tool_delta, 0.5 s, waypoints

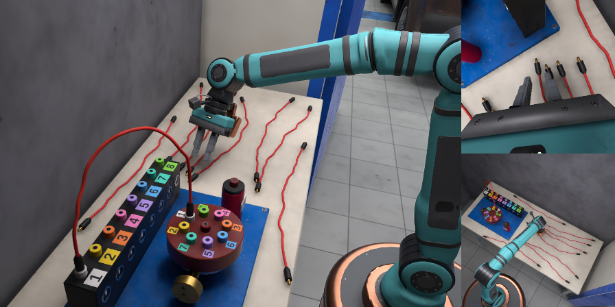R -34 636 921, -25 89 -39, -84 0 54, 27. Base. Camera 704, 4 56 83, 100 -7 0

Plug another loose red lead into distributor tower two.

R495500509500499500500 B500500500
